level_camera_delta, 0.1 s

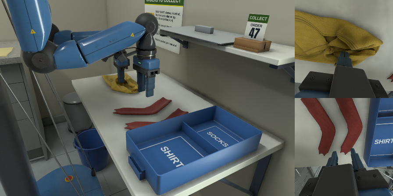R -3 300 674, 0 100 0, 57 0 -82, 41. L -135 395 1022, 0 100 1, 42 1 -91, 2. Base. Camera 1257, 1 44 90, 100 -1 0

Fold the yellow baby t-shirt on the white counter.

L499490497500507500498 B500500500
